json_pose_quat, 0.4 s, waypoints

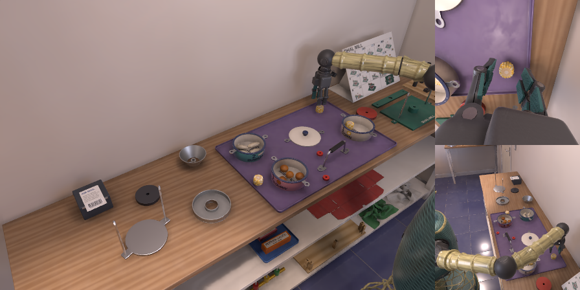R 868 -476 89, -1 0 -100, 83 -56 0, 55. Base. Camera 135 975 1087, 55 -53 -65, -71 -71 -3
{"arm": {"position": [0.868, -0.476, 0.089], "rotation": [0.001, 0.882, 0.471, -0.003], "gripper": 0.055}, "base": [0.000, 0.000, 0.000]}

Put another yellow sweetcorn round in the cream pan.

{"arm": {"position": [0.868, -0.479, 0.029]}}
